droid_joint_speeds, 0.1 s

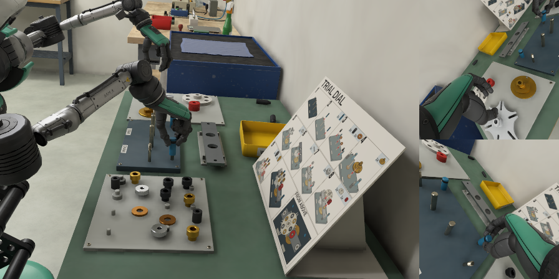R joints 105 43 -77 103 70 -68 36, 602 -72 64, 4 4 -100, 90 44 5, 9, tips 15 35 124, 24 60 125, 6 59 125, -10 43 56, -22 42 51. L joints 128 81 -89 97 102 -75 -9, 543 384 138, 0 0 -100, -89 45 0, 35, tips 15 -21 124, 23 -72 125, 6 -72 125, -10 -40 66, -22 -39 60. Torso joints 135. Base. Camera 576 -1062 505, 11 91 -40, 99 -8 9

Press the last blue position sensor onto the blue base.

[-0.06, 0.04, -0.02, 0.04, -0.04, 0.05, 0.01, 1.00, 0.000, 0.000, 0.000, 0.000, 0.000, 0.000, 0.000, 0.000, 0.000, 0.000, 0.000, 0.000, 0.000, 0.000, 0.000, 0.00, 0.00, 0.00, 0.01, 0.00, 0.00, 0.01, 0.63, 0.000, 0.000, 0.000, 0.000, 0.000, 0.000, 0.000, 0.000, 0.000, 0.000, 0.000, 0.000, 0.000, 0.000, 0.000, 0.000, 0.000, 0.000, 0.00]
